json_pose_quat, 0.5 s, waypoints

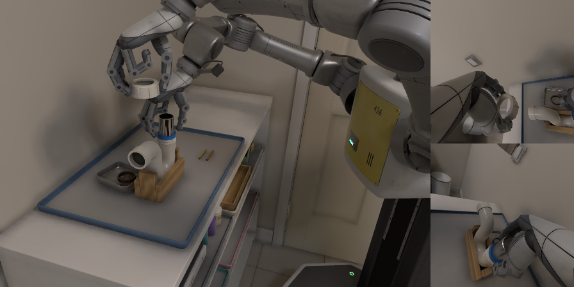R 658 4 155, 0 0 -100, 93 36 0, 53, tips 13 16 134, 26 86 136, 6 86 136, -11 44 70. L 688 165 320, 0 0 -100, -98 -18 0, 50, tips 13 -17 134, 27 -84 135, 7 -83 135, -11 -47 60. Camera 604 825 539, -8 -88 -46, -100 7 4
{"right": {"position": [0.658, 0.004, 0.155], "rotation": [0.000, 0.564, 0.826, 0.001], "gripper": 0.053, "thumb": [0.013, 0.016, 0.134], "index": [0.026, 0.086, 0.136], "middle": [0.006, 0.086, 0.136], "ring": [-0.011, 0.044, 0.070]}, "left": {"position": [0.688, 0.165, 0.320], "rotation": [0.001, 0.769, -0.639, 0.000], "gripper": 0.050, "thumb": [0.013, -0.017, 0.134], "index": [0.027, -0.084, 0.135], "middle": [0.007, -0.083, 0.135], "ring": [-0.011, -0.047, 0.060]}}

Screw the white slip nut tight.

{"right": {"position": [0.664, -0.034, 0.232], "index": [0.025, 0.085, 0.136], "ring": [-0.011, 0.043, 0.071]}, "left": {"position": [0.684, 0.147, 0.311], "rotation": [0.002, 0.787, -0.618, 0.000], "gripper": 0.035, "thumb": [0.014, -0.039, 0.130], "index": [0.024, -0.072, 0.133], "middle": [0.007, -0.075, 0.133]}}
